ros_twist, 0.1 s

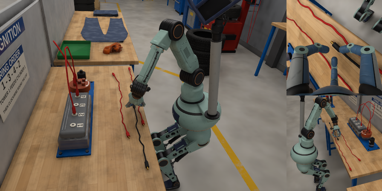R 334 45 40, -1 -60 -80, -2 80 -60, 29, tips 0 -23 133, 19 11 133, -19 11 132. Base. Camera 514 1176 834, -17 -82 -54, -98 16 6

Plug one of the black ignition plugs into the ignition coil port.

twist: {linear: {x: 0.021, y: -0.033, z: -0.064}, angular: {x: 0.00, y: 0.00, z: 0.00}}
gripper: {position: 0.029}
thumb: {thumb_x: 0.000, thumb_y: 0.000, thumb_z: 0.000}
index: {index_x: 0.000, index_y: 0.000, index_z: 0.000}
middle: {middle_x: 0.000, middle_y: 0.000, middle_z: 0.000}
cmd_vel: {linear: {x: 0.000, y: 0.000}, angular: {z: 0.00}}
